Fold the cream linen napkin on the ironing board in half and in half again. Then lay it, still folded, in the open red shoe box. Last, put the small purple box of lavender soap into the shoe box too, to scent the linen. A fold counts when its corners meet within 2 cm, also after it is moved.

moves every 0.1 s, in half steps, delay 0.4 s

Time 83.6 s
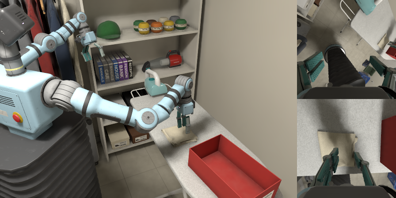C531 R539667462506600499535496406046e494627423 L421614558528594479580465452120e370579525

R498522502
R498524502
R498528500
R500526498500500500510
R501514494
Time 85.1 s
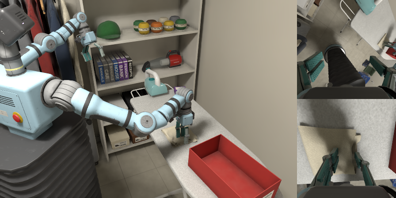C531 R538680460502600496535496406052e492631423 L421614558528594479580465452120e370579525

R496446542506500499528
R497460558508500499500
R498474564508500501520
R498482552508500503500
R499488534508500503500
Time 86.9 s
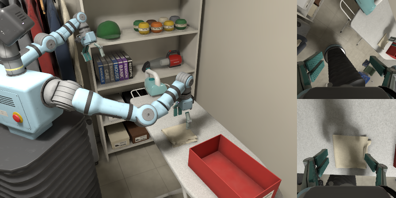C531 R538665474502600508535507406100e493628432 L421614558528594479580465452120e370579525

R474516528500498502473
R475518531498498502479
R480528527494498501500
R485538522490500502492
R490538513490500502500
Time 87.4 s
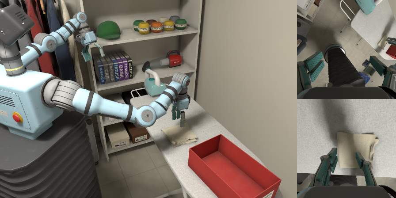C531 R534668478502600508536507407054e492630434 L421614558528594479580465452120e370579525

R497532506494500501500
R500528502496500499500
R500524500
R498514498
hold
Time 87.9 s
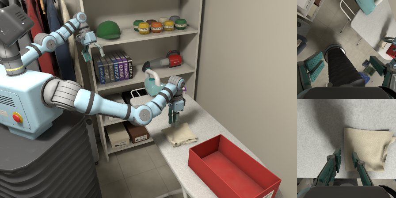C531 R529677484500600501537501407031e488635443 L421614559528594479580465452120e370579525

hold
hold
R502502498496500499500
R503502494494500497492
R503502492494500497500
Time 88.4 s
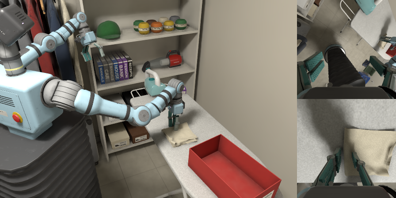C531 R529681484500600500536500407031e487636444 L421614558528594479580465452120e370579525

R503502492496500499487
R503502492498500500500
R503502490500500500492
R503504490500500500492
R503504490502500500500
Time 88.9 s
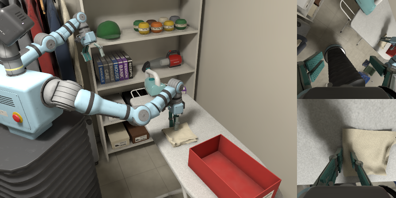C531 R530681483501600496536496407021e487636445 L421614558528594479580465452120e370579525

R503504492504500501500
R503504496504500503500
hold
hold
hold
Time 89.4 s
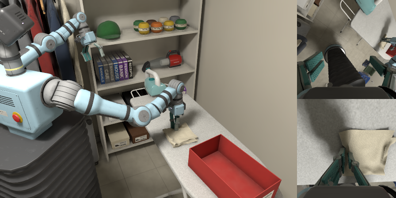C531 R530681481501600497537496407008e487636443 L421614558528593479580465452120e370579525

R501500496502500500500
R503482490508500499500
R506462485512500498500
R504452484514500500500
R502458486512500500500
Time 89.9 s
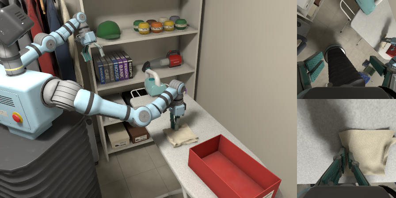C531 R531681481500600498537498407008e487636442 L421614558528593479580465452120e370579525

R501474492
hold
hold
hold
hold
